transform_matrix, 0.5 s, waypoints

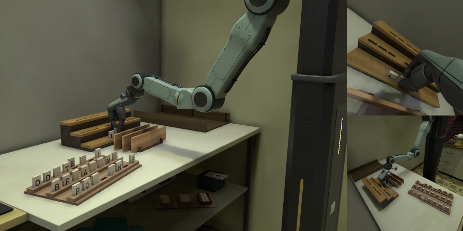R 764 -3 65, 4 -1 -100, 100 -1 4, 0, tips 20 44 148, 22 66 151, 8 53 79, -14 51 69. Base. Camera -456 1198 477, 59 -78 -20, -80 -60 1
matrix: 0.011 0.999 0.040 0.764 1.000 -0.011 -0.005 -0.003 -0.005 0.040 -0.999 0.065; gripper: 0.000; thumb: 0.020 0.044 0.148; index: 0.022 0.066 0.151; middle: 0.008 0.053 0.079; ring: -0.014 0.051 0.069
base: 0.000 0.000 0.000

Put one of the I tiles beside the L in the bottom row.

matrix: 0.011 0.999 0.041 0.765 1.000 -0.011 -0.006 -0.003 -0.005 0.041 -0.999 0.059; thumb: 0.020 0.043 0.148; index: 0.022 0.068 0.151; middle: 0.008 0.053 0.078
